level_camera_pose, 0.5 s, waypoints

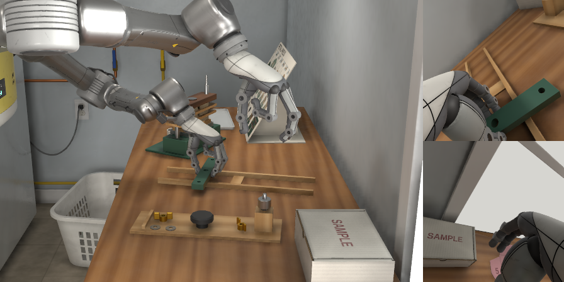R 99 338 1120, 0 100 0, 86 0 -51, 66, tips 12 10 134, 26 92 136, 7 92 135, -11 44 71. L -16 609 1632, -1 100 0, -98 0 21, 26, tips 15 -30 134, 26 -72 135, 6 -72 135, -11 -44 67. Base. Camera 639, 0 31 95, 100 0 0
R525584530500600500586500449066t500500500i500500500m500500500r500500500 L496652658499600500402500521026t500500500i500500500m500500500r500500500 B500500500

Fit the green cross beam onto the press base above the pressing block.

L495634670500600500404500527011t503467487i498515495m499517493r500499495
